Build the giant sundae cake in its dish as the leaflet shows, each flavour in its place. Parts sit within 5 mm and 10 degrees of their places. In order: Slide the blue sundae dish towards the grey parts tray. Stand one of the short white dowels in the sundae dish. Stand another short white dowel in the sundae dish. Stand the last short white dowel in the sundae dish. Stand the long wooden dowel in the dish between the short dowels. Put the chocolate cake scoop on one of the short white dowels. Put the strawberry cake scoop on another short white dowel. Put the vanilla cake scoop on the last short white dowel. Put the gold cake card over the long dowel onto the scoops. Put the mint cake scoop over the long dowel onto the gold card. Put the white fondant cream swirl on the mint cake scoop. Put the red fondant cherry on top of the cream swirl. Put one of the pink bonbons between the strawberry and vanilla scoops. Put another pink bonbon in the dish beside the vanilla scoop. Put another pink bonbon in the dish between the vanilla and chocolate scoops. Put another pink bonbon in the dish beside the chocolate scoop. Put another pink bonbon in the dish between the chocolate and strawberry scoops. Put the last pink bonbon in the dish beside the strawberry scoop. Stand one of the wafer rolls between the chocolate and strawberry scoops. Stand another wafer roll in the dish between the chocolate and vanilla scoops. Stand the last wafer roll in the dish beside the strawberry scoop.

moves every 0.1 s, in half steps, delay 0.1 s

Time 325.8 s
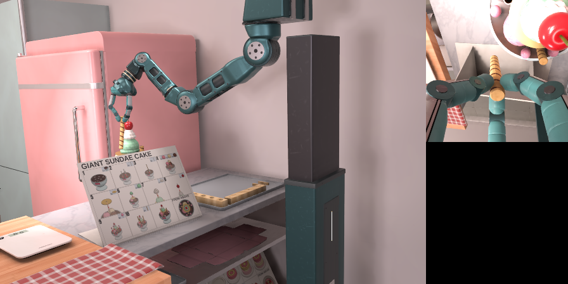C509 R406541684491598483597513519010t500487652i511506652m487507653e477525673

R444542523519504498500
R461558538522502496500
R474566545522500493500
R488562543519500492500
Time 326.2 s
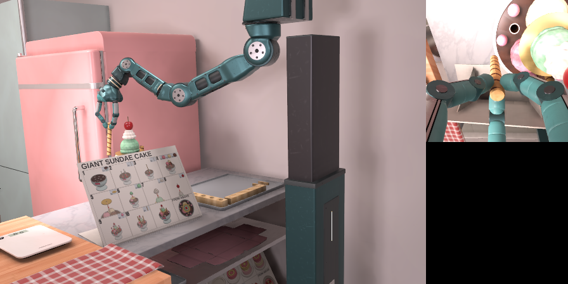C509 R394549688492600495598508518010t500487652i511506652m487507653e471519669

R494550535516500495500
R498536527512500496500
R500526520508500497500
hold
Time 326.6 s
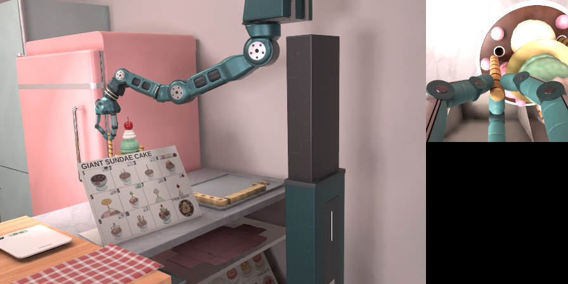C509 R392560695498600506598501519010t500487652i511506652m487507653e470516669

R501504504
hold
hold
R500500500502500499500
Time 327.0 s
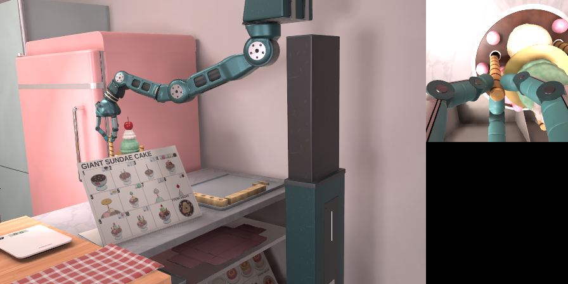C509 R392562697498600508598500519010t500487652i511506652m487507653e470516670

R501504502504500499500
R500508503
R501506502503500500500
R501502502
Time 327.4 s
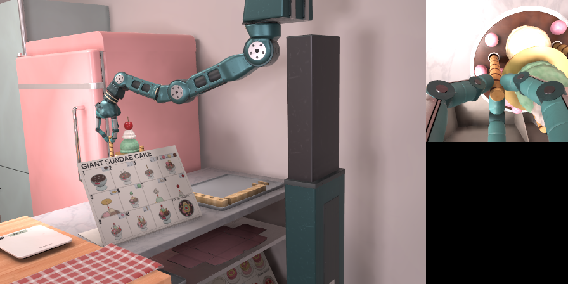C509 R392563697499599510598500519010t500487652i511506652m487507653e470516669

R500506500
R500510500
R500510500
R500512500
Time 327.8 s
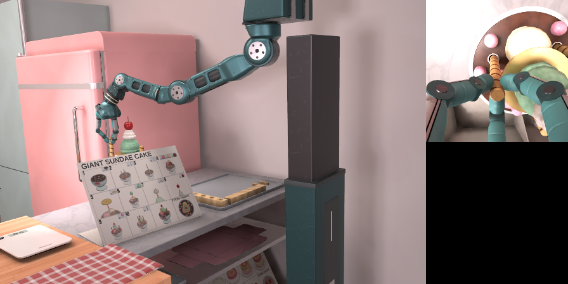C509 R392564697499599510598499519010t500487652i511506652m487507653e470517669

R500512500
R502512499
R500510500
R500510500
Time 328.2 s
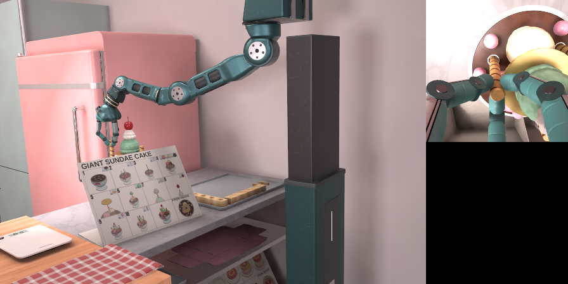C509 R392567697499599510598499519010t500487652i511506652m487507653e471518669

R500510500
R500512500
R500512500
R500512500
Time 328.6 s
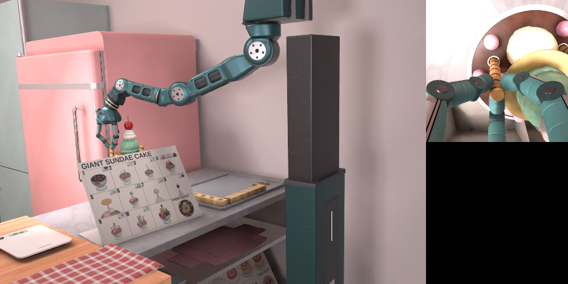C509 R392569697499599510598499519010t500487652i511506652m487507653e471518669

R500512500
R500510500
R501512502
R501512502
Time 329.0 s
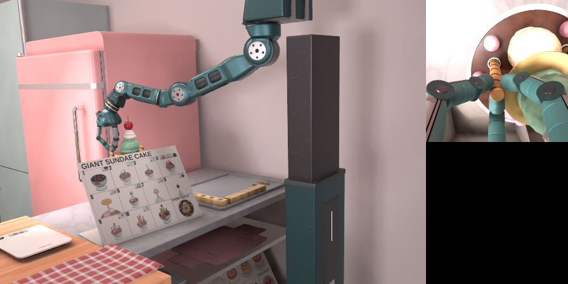C509 R392571697499599510598499519010t500487652i511506652m487507653e471518669

R500512500
R500508500
hold
hold
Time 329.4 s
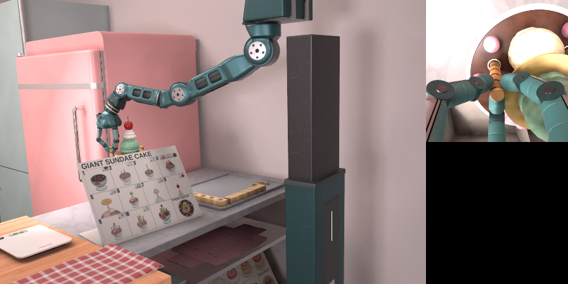C509 R392573697498599510598500519010t500487652i511506652m487507652e471519669

hold
Rt500508497i490494495m511493494
R500500500t500502499i497498498m503498498
R500490500t500499500i501500500m499500500
R500476500t500499500i501501500m499501500
R500454500t500498500i501501500m499501500
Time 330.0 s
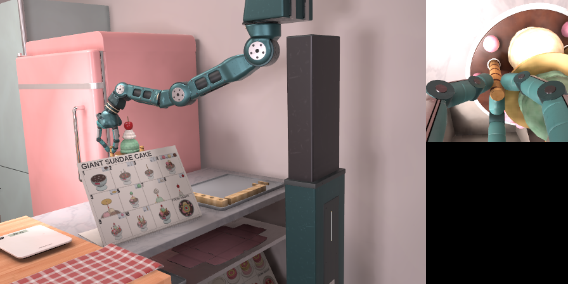C509 R392573697499599510598499519013t500486652i512507653m486508653e471519669

R503434500t500498499i502501499m498501499
R507414502500502500500t500494500i505503500m495503500
R514404505502506499500t500489500i510506500m491505500
R527408512502512499500t500485500i514508500m487507500
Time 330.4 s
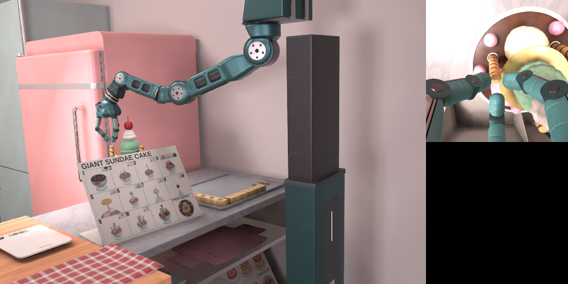C509 R393559698498599511598500519019t500482652i515509652m484509652e470517669

R540420519502518499500t500483500i515509500m486508500
R556442530502520499500
R571462539502524499500
R587484547500526497500
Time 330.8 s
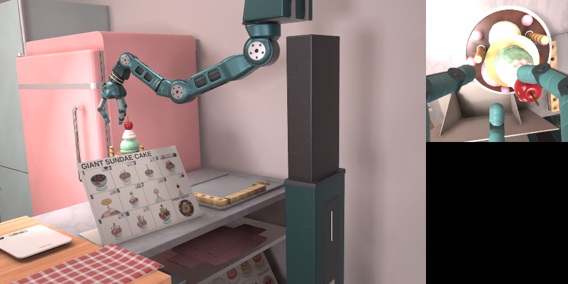C509 R401542701499599512600500507055t500463652i531518652m469518653e471517671

R593500552499524498500
R597514554499522498500
R596522552499520498500
R596528549499520498500
